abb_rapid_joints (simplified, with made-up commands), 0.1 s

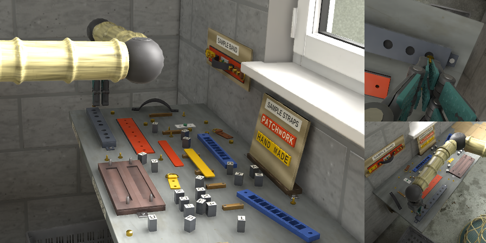R joints 87 6 89 95 -93 -89 97, 632 238 53, -1 0 -100, 15 99 0, 4. Torso joints 497. Camera 88 -1552 612, 41 86 -32, 91 -42 4
MoveAbsJ [87.0,6.1,88.8,95.1,-92.6,-88.9,97.5], v10, fine, tool0;
g_MoveTo 3.6;
Set_torso [497.4];

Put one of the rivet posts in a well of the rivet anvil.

MoveAbsJ [86.8,6.0,88.4,95.2,-92.8,-88.5,97.6], v40, fine, tool0;
g_MoveTo 0.3;
